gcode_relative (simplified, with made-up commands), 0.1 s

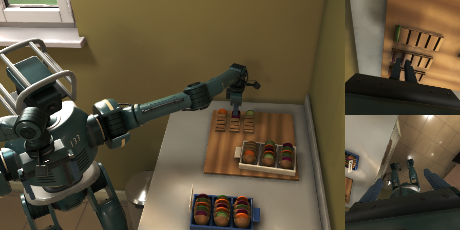R 348 -57 377, 0 0 -100, 0 -100 0, 110. L 48 780 58, -1 0 -100, 76 -65 -1, 12. Base. Camera 1137 -95 1136, -70 36 -62, 50 86 -7

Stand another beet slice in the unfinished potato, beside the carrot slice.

T2 G91 G1 X0.1 Y-0.1 Z-2.9
